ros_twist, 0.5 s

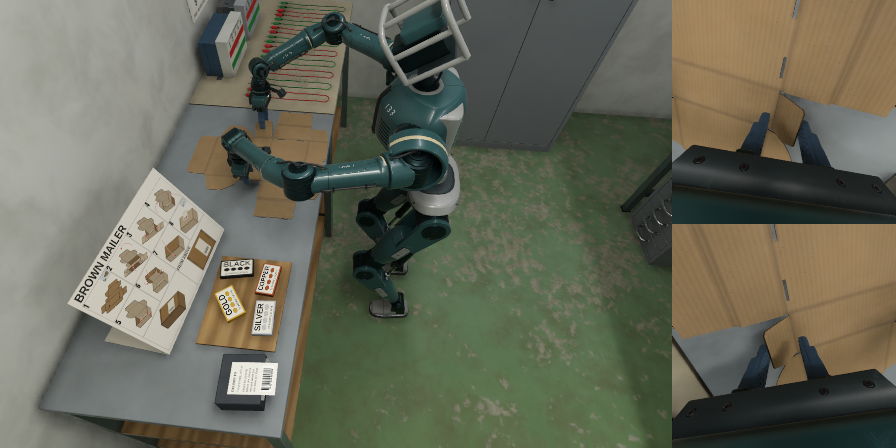R 577 -188 916, 1 22 -98, 0 98 22, 40. L 576 85 915, 1 -22 -98, 0 98 -22, 40. Base. Camera 186 1009 1965, 5 -58 -81, -100 -10 0

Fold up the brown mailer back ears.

right_twist: {linear: {x: 0.000, y: 0.116, z: 0.033}, angular: {x: 0.04, y: 0.00, z: -0.01}}
right_gripper: {position: 0.040}
left_twist: {linear: {x: 0.000, y: -0.007, z: 0.032}, angular: {x: -0.04, y: 0.00, z: 0.00}}
left_gripper: {position: 0.040}
cmd_vel: {linear: {x: 0.000, y: 0.000}, angular: {z: 0.000}}
